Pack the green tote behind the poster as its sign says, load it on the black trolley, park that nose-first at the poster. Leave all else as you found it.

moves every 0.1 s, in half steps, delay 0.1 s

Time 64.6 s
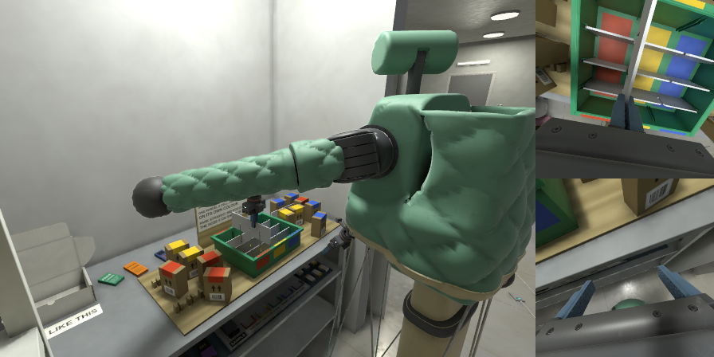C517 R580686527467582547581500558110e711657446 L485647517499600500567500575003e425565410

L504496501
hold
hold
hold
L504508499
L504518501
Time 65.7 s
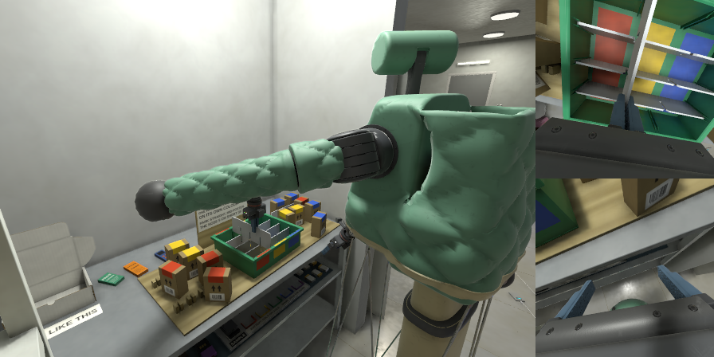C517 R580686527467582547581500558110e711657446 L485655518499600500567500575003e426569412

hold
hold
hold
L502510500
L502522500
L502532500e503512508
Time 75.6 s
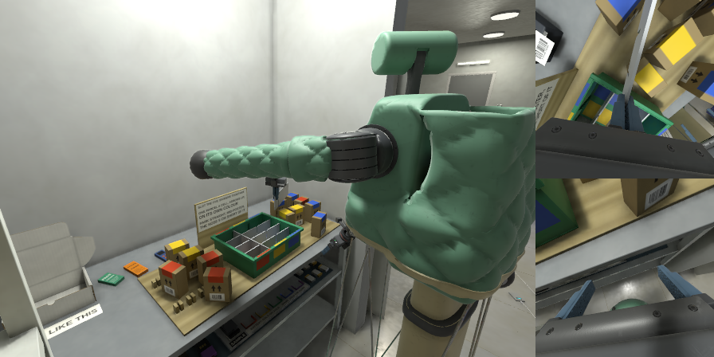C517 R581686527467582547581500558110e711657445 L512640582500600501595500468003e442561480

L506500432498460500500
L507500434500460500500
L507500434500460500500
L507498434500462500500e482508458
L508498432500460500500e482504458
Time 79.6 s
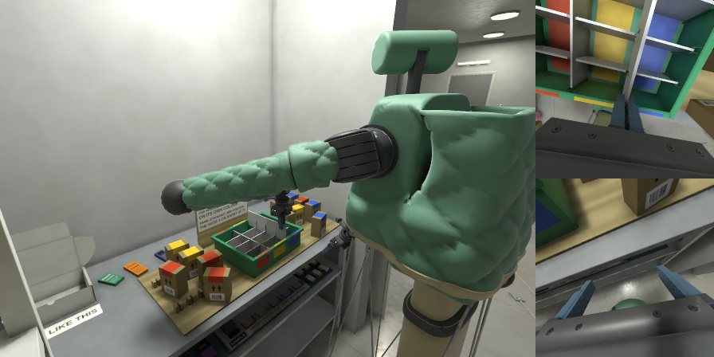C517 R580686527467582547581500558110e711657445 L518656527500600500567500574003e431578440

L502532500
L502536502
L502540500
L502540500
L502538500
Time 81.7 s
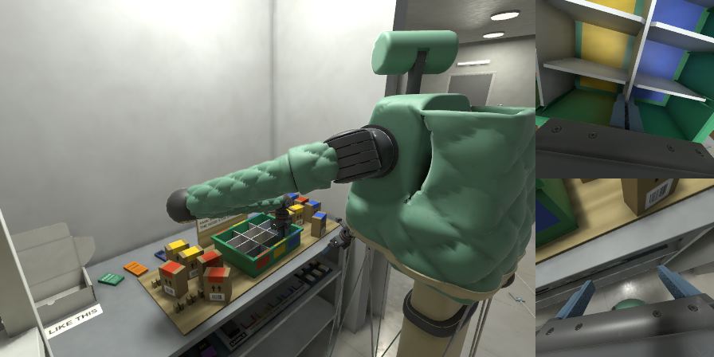C517 R580686527467582547581500558110e711657445 L518674527500600500567500574003e434585440

hold
hold
hold
L504492499
L504480499
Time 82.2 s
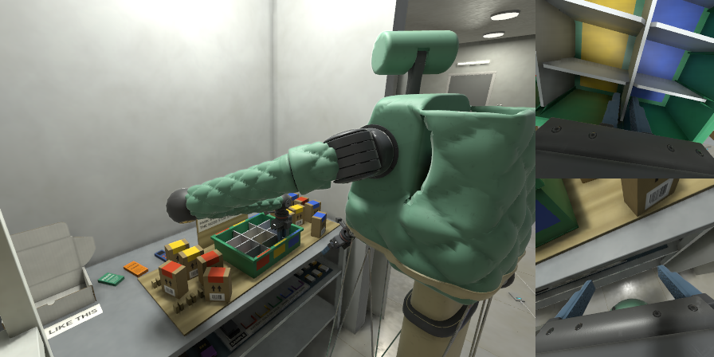C517 R580686527467582547581500558110e711657445 L518674527500600500567500574018e434585440

L502462500
L504432499
L513410506e490462514
L537418529500498500500e503472548
L564446551500494500540e522496582
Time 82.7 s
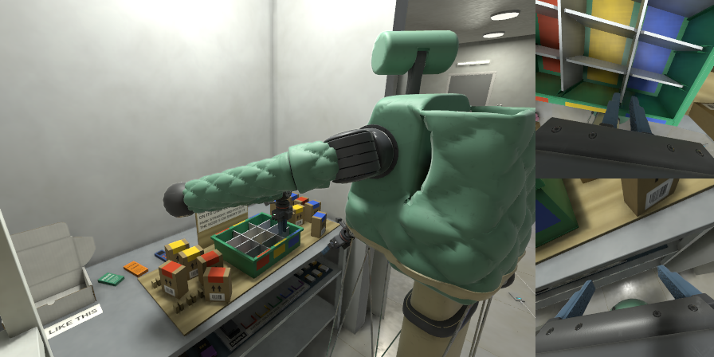C517 R580686527467582547581500558110e711657445 L519659528500600500567500575018e432580441

L583474567500492500540e537516602
L587492570500492502540e548526608
L589498572500492502540e554528607
L591498572500492500540e560526604
L589498570500494500540e563524598
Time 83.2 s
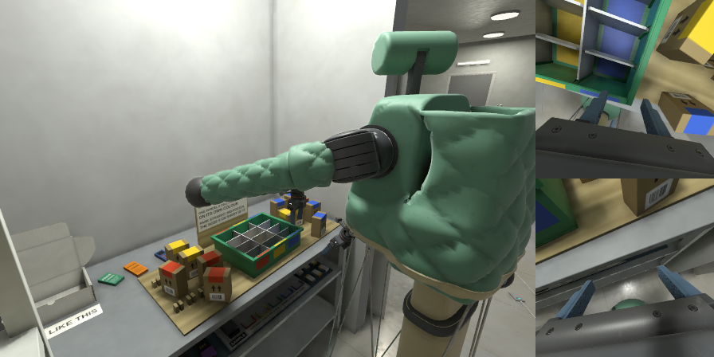C517 R580686527467582547581500558110e710658445 L542655548500600500561500579058e444584471

L589498570500494500540e566522595
L589498570502492500540e570522591
L589498570502492500524e573520586
L585498568502492500500e575516582
L580496565502494500500
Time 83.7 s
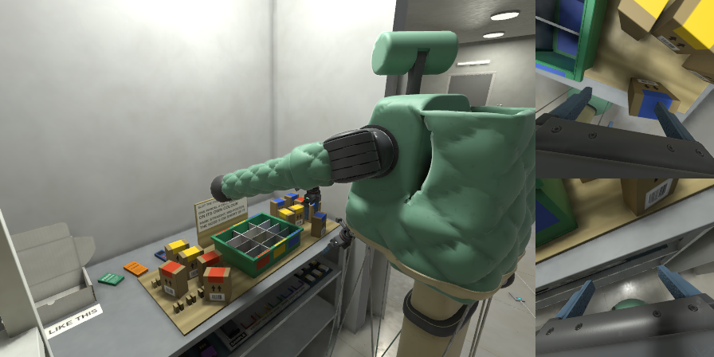C517 R581686527467582547581500558110e711658445 L562655564500600500556500583109e458589490

L560496548500496502500
L537496529500496500500
L516496512502498500500
hold
hold
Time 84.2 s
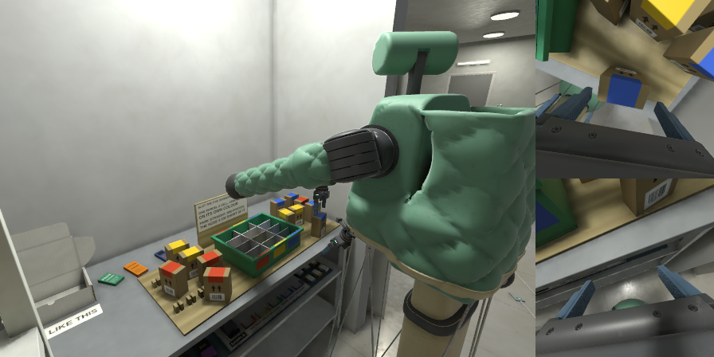C517 R581686527467582547581500558110e711658445 L574655574499600500553500585109e471591503

L500498498
hold
hold
L497498496
hold
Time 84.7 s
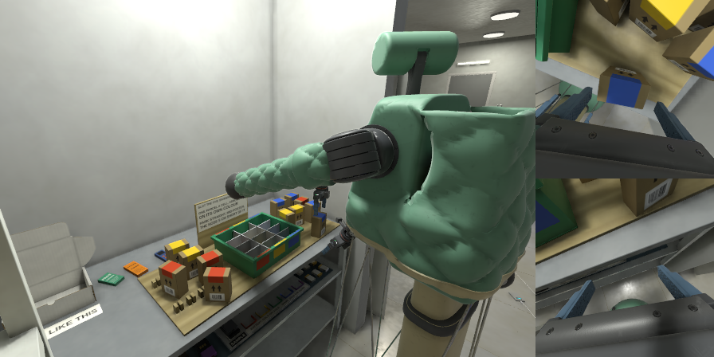C517 R581686527467582547581500558110e711658445 L574655574500600500553500585109e471591503

hold
hold
L499506494
L497516494
L497530494
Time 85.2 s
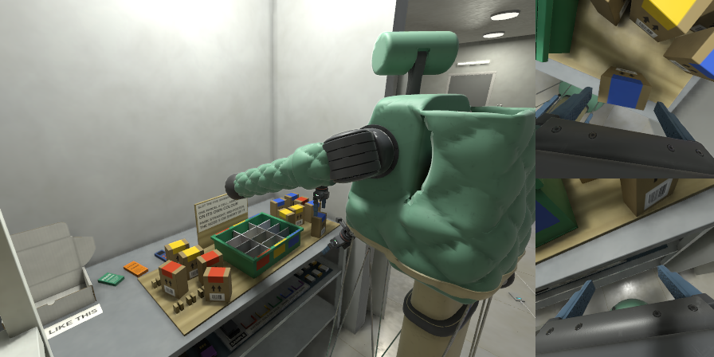C517 R581686527467582547581500558110e711658445 L573657573500600500553500585109e470592502

L497536496
L499534496
L499524496e504508497
hold
hold
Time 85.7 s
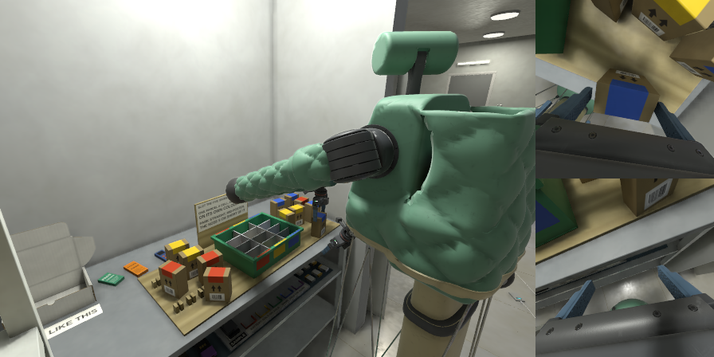C517 R581686527467582547581500558110e711658445 L573664573500600500553500585109e471595501

L500498498
L500498498500500500478
hold
hold
hold
hold
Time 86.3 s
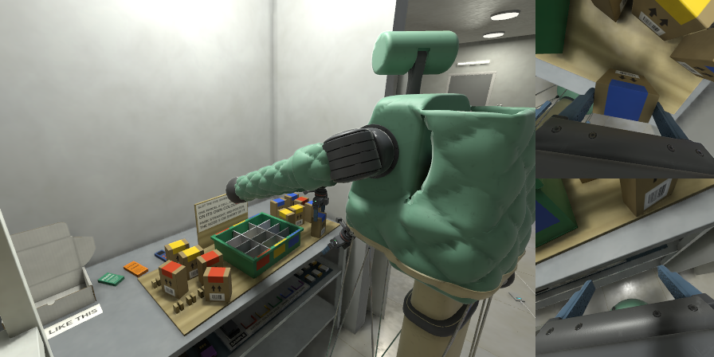C517 R581686527467582547581500558110e711657445 L573664573499600500553500585094e471595501

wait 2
L500496498500500500504
L500488498
L500474498
L499448496
L499420496e487464510
L497398494e484450512
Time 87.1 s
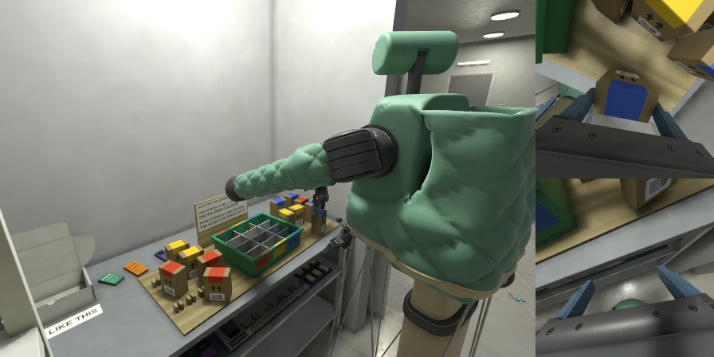C517 R581686527467582547581500558110e711657445 L573658573499600500553500585094e471593502

L493390493e481448509
L477396481500502500500e471452494
L458410464500504500500e454456474
L436432449500506500500e436462451
L422458439500508500500e429472431
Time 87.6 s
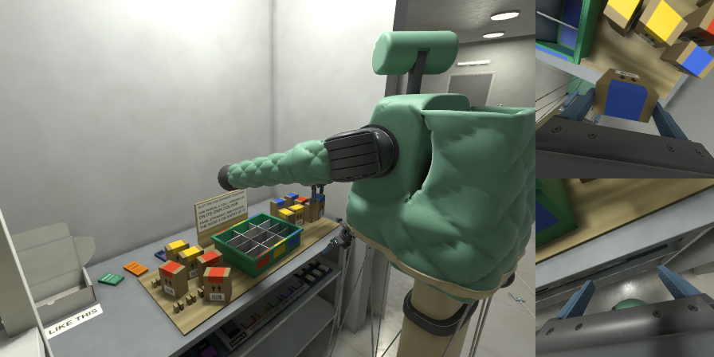C517 R581686527466582547581500558110e711658445 L565632567499600500556500583094e460578498

L416482434500510500500e430482419
L413492432500510500500e430484411
L413498432498508500500e432486407
L413496432498508500500e435484402
L416496434500510500500e441484399
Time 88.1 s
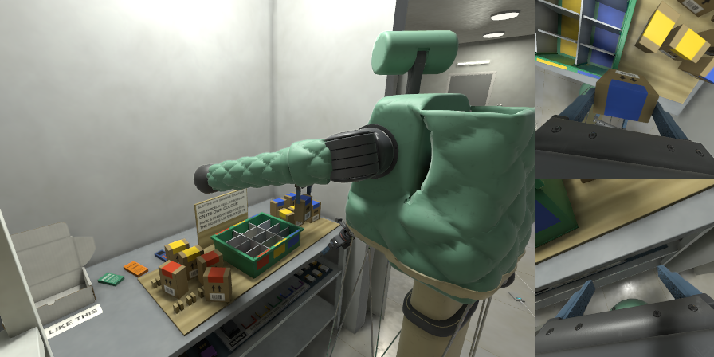C517 R581686527467582547581500558110e711658445 L543630550500600500562500578094e443574475

L417496433500510500500e446482397
L431498443
L450498459498504500500
L475498479
L491496493500502502500
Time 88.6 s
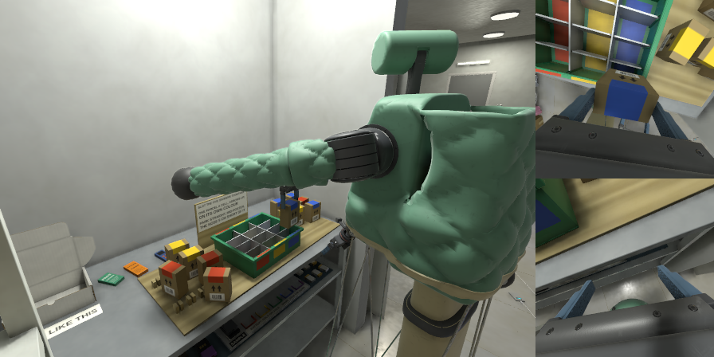C517 R580686527467582547581500558110e711657445 L527630538500600500566500575094e434571456

L502496500
hold
hold
hold
L502512500500500498500
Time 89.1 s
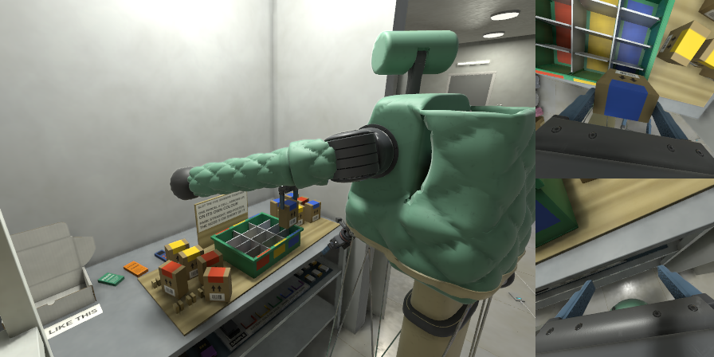C517 R580686527467582547581500558110e711657445 L527630537500600500567500574094e433571455

L504532501
L504562501
L504578499498500500500e510538499
L504590499e510540497
L502586500e512540496
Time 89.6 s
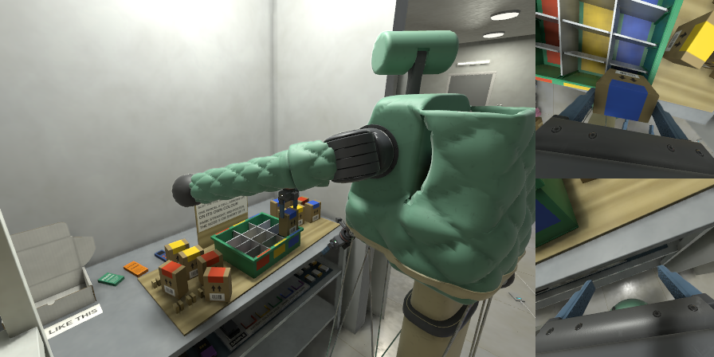C517 R580686527467582547581500558110e711657445 L527644538501600499567500574094e434577454

L504578499e511540494
L504568497e512534496
L504546499e508522499
L502532498
L502512500
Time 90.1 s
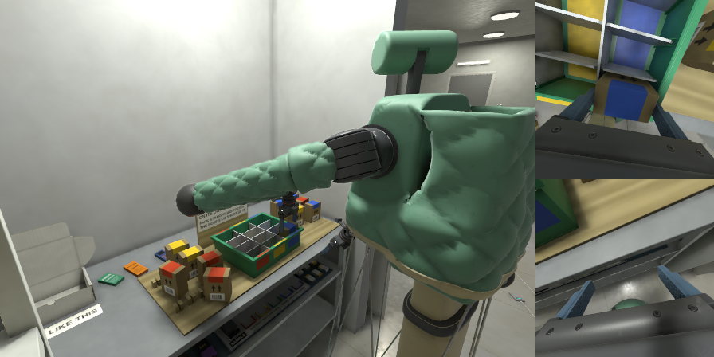C517 R580686527467582547581500558110e711657445 L527662537501600499567500574094e437586453

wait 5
L504496499
hold
hold
hold
L504496499500500500510
L502496500500500500507
hold
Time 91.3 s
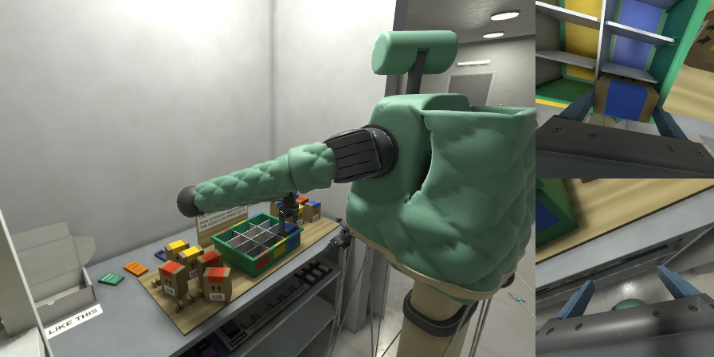C517 R580686527467582547581500558110e711657445 L527663538501600499567500574094e437587453

hold
L504498499
hold
L504490499
L502476500
L503452504
L501426510
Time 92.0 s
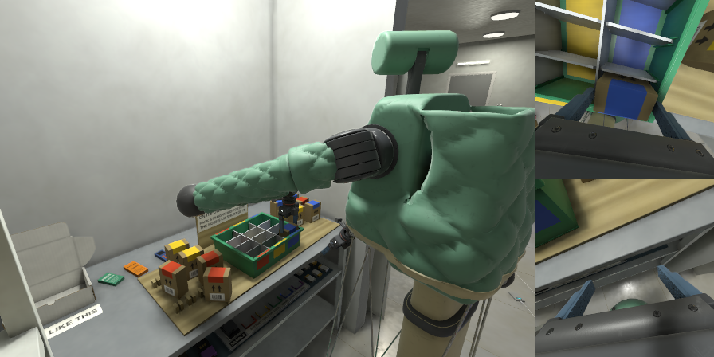C517 R580686527467582547581500558110e711657445 L527661538501600499567500574101e437586453

L499424533e496462529
L496448567500504500500e509470551
L494474598500506502508e520482568
L494492608500506502500e529494571
L494498608500506500500e533496572
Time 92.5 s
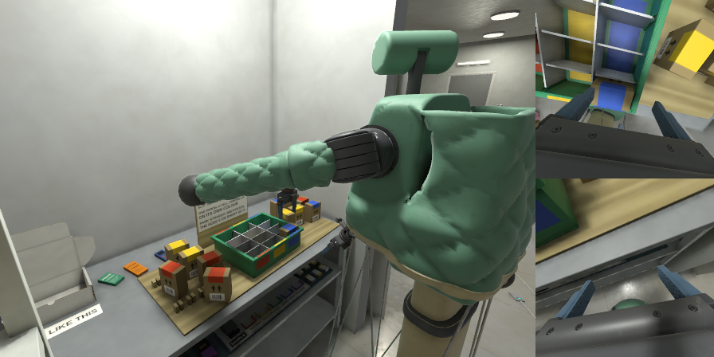C517 R581686527467582547581500558110e711657445 L526647550500600499568500573103e438579462

L493500606500508500500e532494568
L491500604502508500500
L491498604502506502500
L491500604502506502500
L493500606502506502500
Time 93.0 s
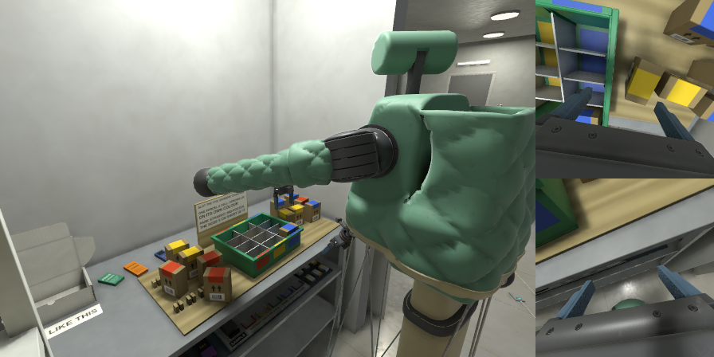C517 R581686527467582547581500558110e711657445 L523648581500600499573501568109e449578483

L491500606502506500500e549494570
L491500606502506500500e553492573
L491500604502506502500e557494571
L493500604502506502500e563498572
L491502604502506502500e567498571
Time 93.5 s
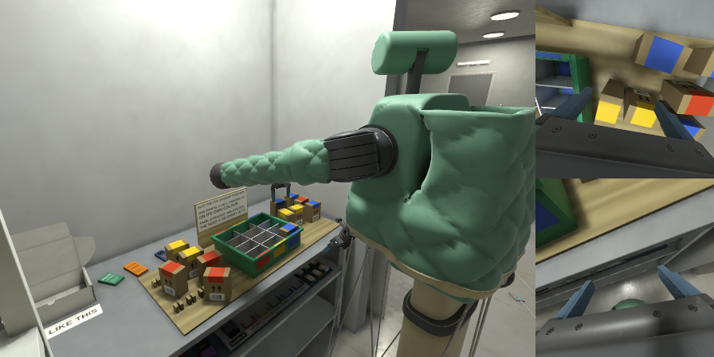C517 R581686527467582547581500558110e711657445 L520649606500600499576500565109e459576497

L490510598502506500500e571502569
L493518574502506500500
L496526541
L498526512
hold
